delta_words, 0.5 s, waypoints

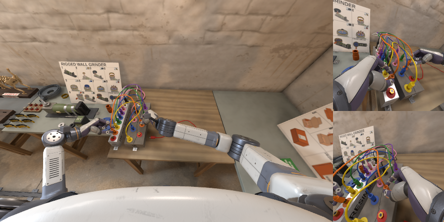R -148 553 365, -75 66 4, 4 -2 100, 2, tips 15 35 124, 17 59 125, 6 45 63, -10 43 56, -22 42 51. L -303 542 300, 79 61 0, -3 4 -100, 2, tips 16 -34 124, 22 -57 125, 7 -45 62, -10 -43 56, -22 -42 51. Base. Head 0 52. Camera 655, 0 78 62, 100 0 0

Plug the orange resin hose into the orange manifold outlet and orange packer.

R down 9 away 1 tipaway 0 close 2t502520493i503479491m500500500r500500500l500500500 L right 1 away 1 tipaway 0 close 2t503480493i498518491m500500500r500500500l500500500 B500500500 E499500
